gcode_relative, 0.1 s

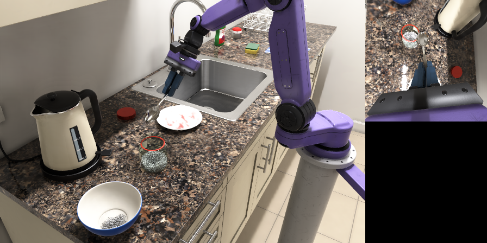R 423 -228 184, 49 18 -85, 76 -57 32, 9. Camera 565 612 624, -18 -82 -54, -98 22 0

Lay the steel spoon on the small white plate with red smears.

G91 G1 X-12.6 Y-17.0 Z-8.7 A3.1 B0.0 C-2.3 S0.0
